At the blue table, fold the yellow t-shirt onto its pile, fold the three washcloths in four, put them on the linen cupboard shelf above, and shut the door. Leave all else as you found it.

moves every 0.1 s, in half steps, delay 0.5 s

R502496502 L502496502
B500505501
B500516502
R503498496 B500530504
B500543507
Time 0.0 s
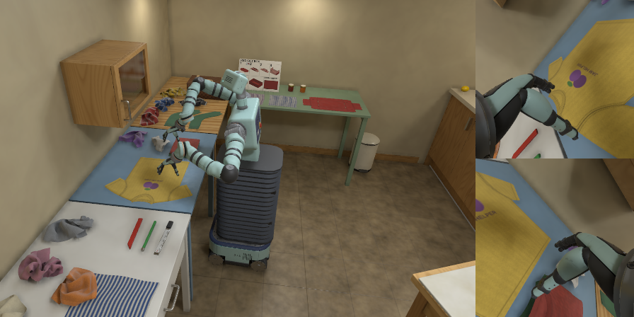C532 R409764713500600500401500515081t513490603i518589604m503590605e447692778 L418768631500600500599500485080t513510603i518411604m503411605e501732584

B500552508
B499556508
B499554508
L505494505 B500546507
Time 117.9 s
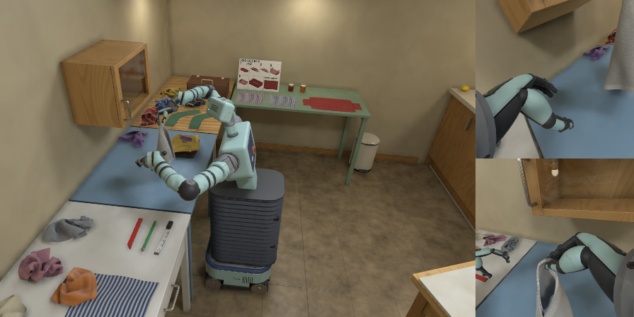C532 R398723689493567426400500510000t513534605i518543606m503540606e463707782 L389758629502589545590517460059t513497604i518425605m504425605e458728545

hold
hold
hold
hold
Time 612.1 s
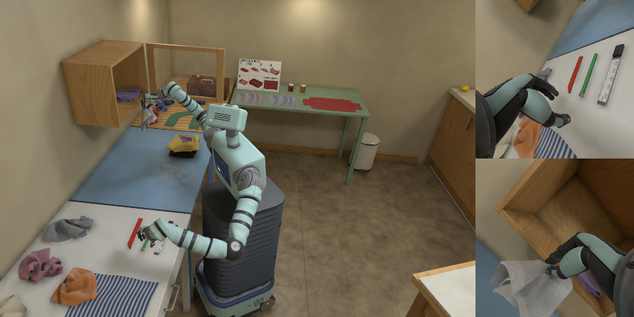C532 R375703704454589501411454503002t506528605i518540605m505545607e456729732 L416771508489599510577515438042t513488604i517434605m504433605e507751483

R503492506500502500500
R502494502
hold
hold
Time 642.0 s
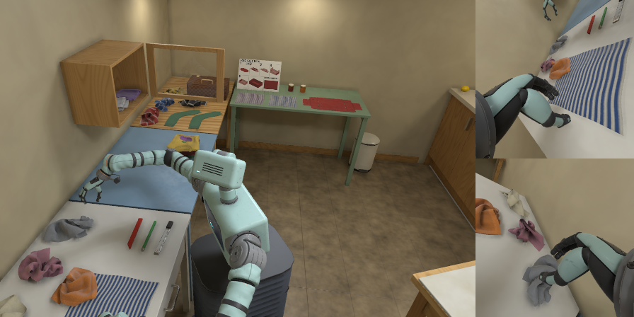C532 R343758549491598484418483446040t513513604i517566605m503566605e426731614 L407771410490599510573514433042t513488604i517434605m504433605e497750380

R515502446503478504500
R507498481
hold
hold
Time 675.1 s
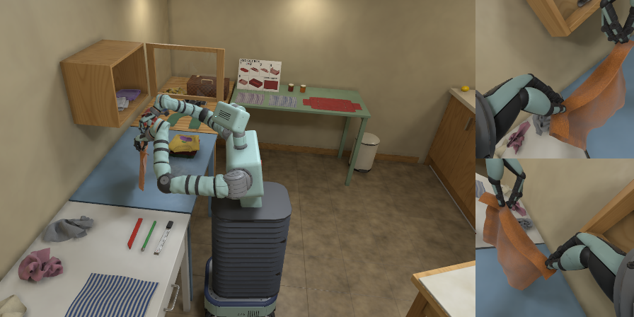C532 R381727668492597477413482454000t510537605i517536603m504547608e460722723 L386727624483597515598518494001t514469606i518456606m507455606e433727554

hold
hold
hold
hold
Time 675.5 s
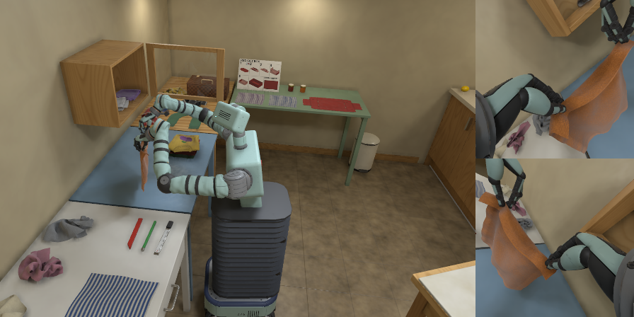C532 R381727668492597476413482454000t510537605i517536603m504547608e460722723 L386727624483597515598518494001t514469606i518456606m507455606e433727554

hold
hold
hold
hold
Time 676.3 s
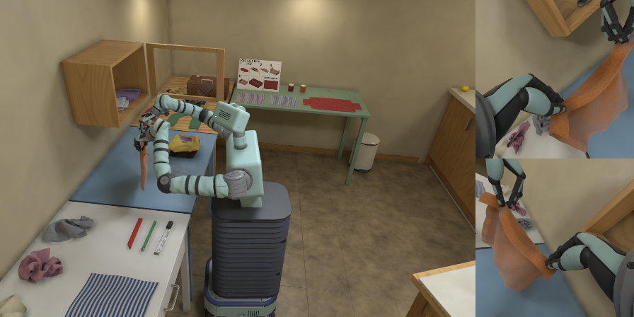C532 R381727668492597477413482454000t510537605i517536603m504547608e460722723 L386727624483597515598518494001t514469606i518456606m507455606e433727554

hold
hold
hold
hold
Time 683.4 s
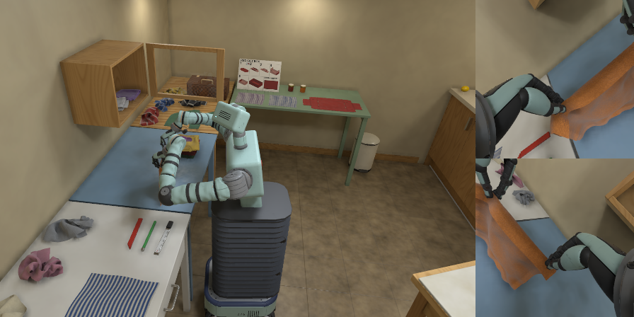C532 R409750667497599488403495478000t510537605i517536603m504548608e477734732 L408751622495599514600505497001t514470606i518456606m507456606e435738546

R476518501500500498500 L474518499
R474518499498500498500 L474518497
R472516498 L474518497
R474516499 L474518499
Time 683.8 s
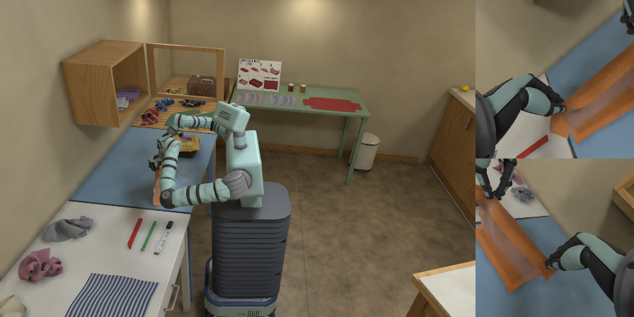C532 R404756667498599487403495478000t510537605i517536603m504548608e475739729 L403756622496599514600504497001t514470606i518456606m507456606e436743546

R476518499498500500500 L474518499500500498500
R476518501 L476518499
R476518499 L476518499
R476518499 L476518499
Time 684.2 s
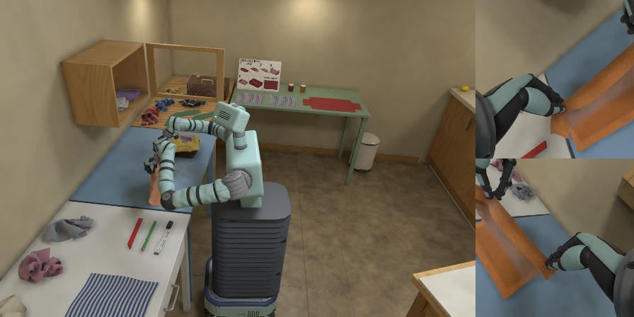C532 R398760668500599487402497478000t510537605i517536603m504548608e471744726 L396761622496599514600504497001t514470606i518456606m507456606e437745546

R476518499498502500500 L476518499
R476518499 L476518499
R476518499498500502500 L478518499
R478518499 L478518499
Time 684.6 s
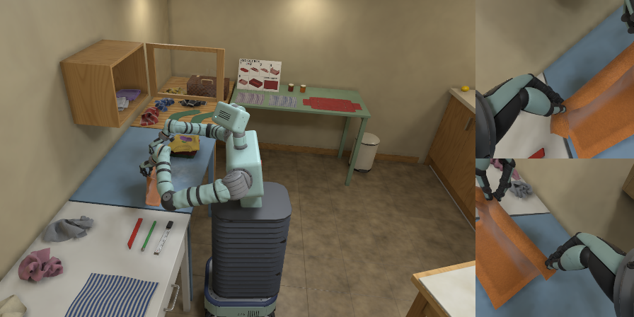C532 R391765668500599486403497478000t510537605i517536603m504548608e469748723 L390766622498599514600503497001t514470606i518456606m507456606e437746547

R480516499500500500500 L478516497
R480514499 L480514497
R482512500 L484512498
R486510498498500500500 L486510498
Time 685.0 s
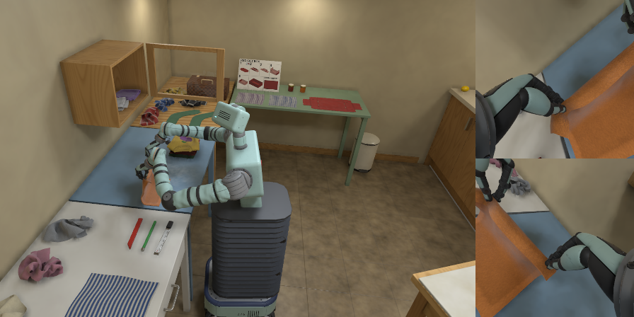C532 R386770668500599484402497479000t510537605i517536603m504548608e466751720 L384771622498599514600503497001t514470606i518456606m507456606e437747548

R488508498 L488508498
R490506499500500502500 L490506499
R492504499 L494504499
R496502497 L496502497
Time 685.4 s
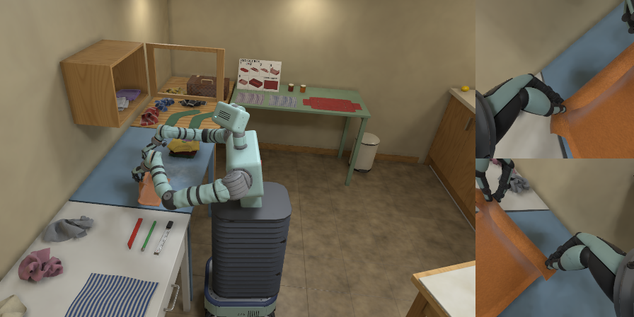C532 R380775668501599484402497478000t510537605i517536603m504548608e464754717 L379775622498599514600503497001t514470606i518456606m507456606e437747550

R498500498 L498500498502500502500
R498500498 L500498498
R500498498
hold
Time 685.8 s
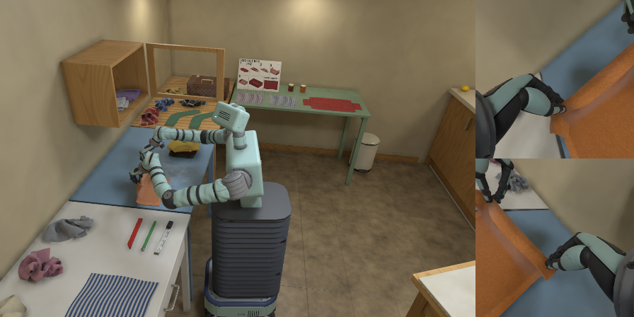C532 R377777668501599483402497478000t510537605i517536603m504548608e462755715 L376778623498599514600503497001t514470606i518456606m507456606e437747551

L502496498
hold
hold
R504496497e499508494
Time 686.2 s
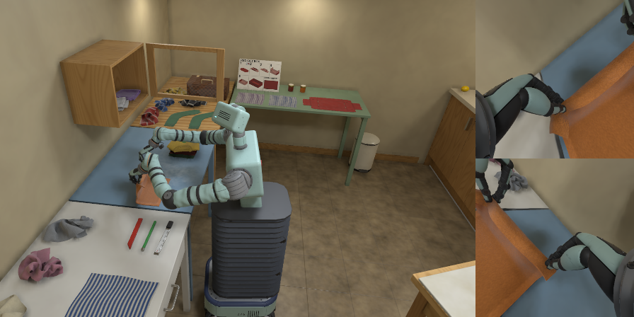C532 R376778668500599483402497478000t510537605i517536603m504548608e462756714 L375778623497599514600504497001t514470606i518456606m507456606e438747551

R508496497 L505496495
R511496493498502502500 L507496493500502502500
R515496492497502504500 L507498491499504504500
R522496489499500504500 L510498489499506504500
R526498487499500504500 L514498488499506504500
R528500488497502506500 L518498488501506504500
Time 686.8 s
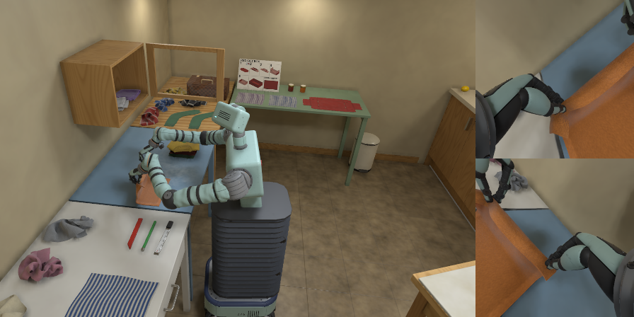C532 R377778668500599483402496478000t510537605i517536603m504548608e462756714 L375778623497599514600504497001t514470606i518456606m507456606e438747551

R530502490497502506500 L520498488501508506500
R529502492499502506500 L521500491499508506500
R529502494499502506500 L523502493499506504500
R531506494 L527506495501506504500
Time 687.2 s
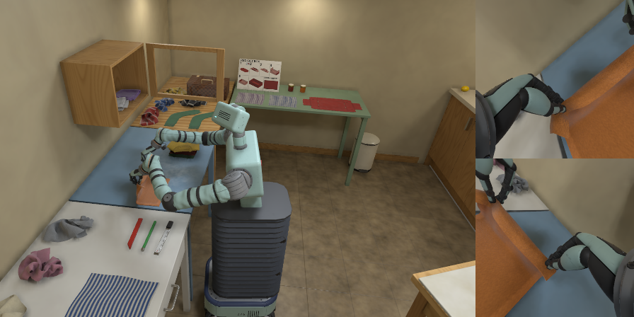C532 R380778666498598482402494479000t510537605i517536603m504548608e464758715 L376778621494599514600507494001t514470606i518456606m507456606e438749548

R531508496499500504500 L529508496501506504500
R529510496499500504500 L529508496501504504500
R529512496499502504500 L531510496501504504500
R529512498499502504500 L533512496499504504500
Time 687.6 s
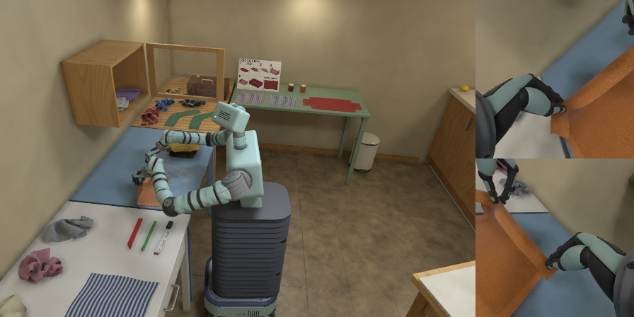C532 R386779665493598481402489481000t510537605i517536603m504548608e470760717 L380779619491599515599511488001t514470606i518456606m507456606e439751543

R529510498499500504500 L533514496499504504500
R529512496499500504500 L529514496499504504500
R529512496499502504500 L529512498499504504500e508508489
R529512496502502502500 L529512498497502504500
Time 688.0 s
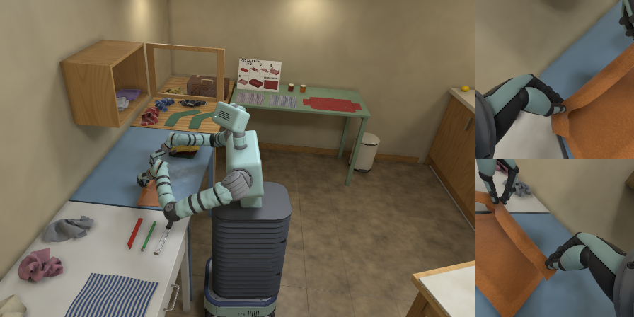C532 R392782664490597480403486482000t510537605i517536603m504548608e476763719 L386781619488598516598514485001t514470606i518456606m507456606e441755539

R529512496504502503500e525518495 L529512496496502503500
R529514496 L529514498
R527514495502502502500 L527514497498502502500
R525516495501502504500 L525516497497502504500
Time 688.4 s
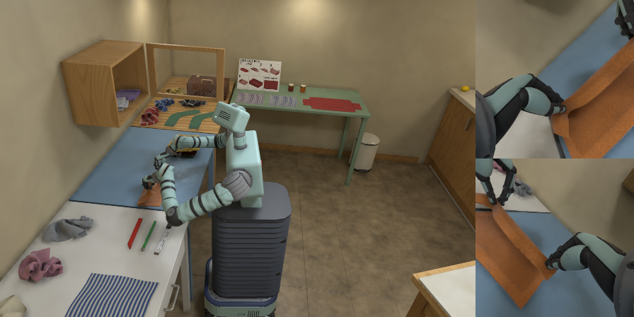C532 R398785664486597480403482483000t510537605i517536603m504548609e482766721 L392785618485598516597517482001t514469606i518456606m507456606e444759536

R523518497504502503500 L523518495497502504500
R521516497 L521516497498502502500
R517516496502500500500 L516516498498500500500
R513514496 L512514498498500500500
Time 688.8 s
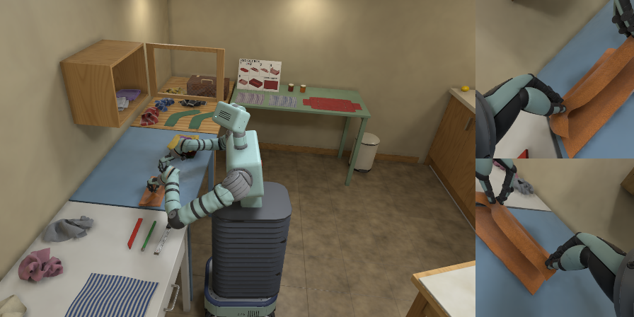C532 R404788663484597481403481484000t510537605i517536603m504548609e489769720 L398789618483598514596519480001t514469606i518456606m507456606e446762535

R510510497502500500500 L510512497498500500500
R508506499 L508506497
R506504499 L504502499
hold
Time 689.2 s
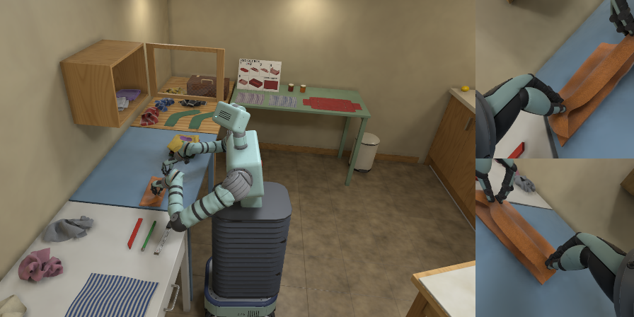C532 R408793663482597483403480485000t510537605i517536603m504548609e494772719 L403793617482598512595521479001t514469606i518456606m507456606e448765534

L502498498
hold
hold
hold
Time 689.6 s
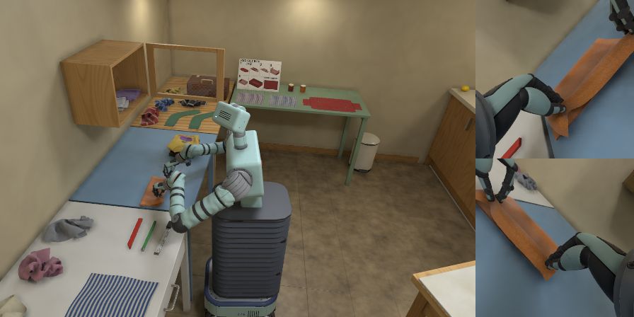C532 R410796663482597484403480484000t510537605i517536603m504548609e497773719 L404796617482598511596520479001t514469606i518456606m507456606e449767534

R500498498500500502500 L502498498500500502500
R500500498501500504500 L502500498499500504500
R502502498501500504500 L502502498499500504500
R500504498501500504500 L500504498499500506500
R498506498501500506500 L500506498501498506500
R498506500501500506500 L500506498501498506500
R498506500501502506500 L498504500499500508500
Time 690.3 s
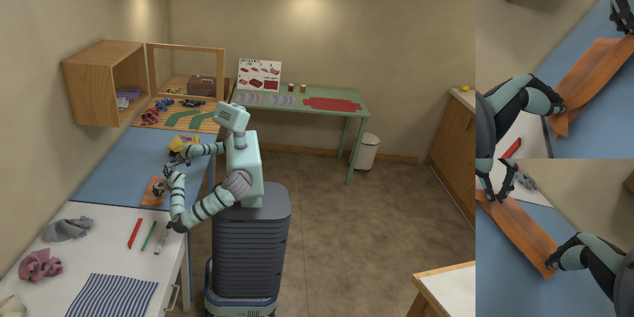C532 R410796663482597484403479484000t510537605i517536603m504548609e497774719 L404796617481598511595521479001t514469606i518456606m507456606e449767534

R496506499501502506500 L496504499499500508500
R494504499501500506500 L496506497499500506500
R494504499501500506500 L496504497499500506500
R494502499501500506500 L496502497e496494499
